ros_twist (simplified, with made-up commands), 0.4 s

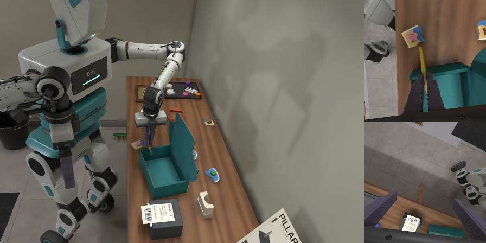R 383 -377 357, 0 0 -100, -77 64 0, 128. L 379 83 103, -1 1 -100, 70 72 0, 8. Base. Camera 850 -768 955, -29 76 -59, 89 44 13

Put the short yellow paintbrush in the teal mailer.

right_twist: {linear: {x: 0.000, y: 0.000, z: 0.000}, angular: {x: 0.00, y: 0.00, z: 0.00}}
right_gripper: {position: 0.128}
left_twist: {linear: {x: 0.151, y: -0.159, z: -0.001}, angular: {x: -0.01, y: -0.01, z: 0.05}}
left_gripper: {position: 0.007}
cmd_vel: {linear: {x: 0.000, y: 0.000}, angular: {z: 0.000}}
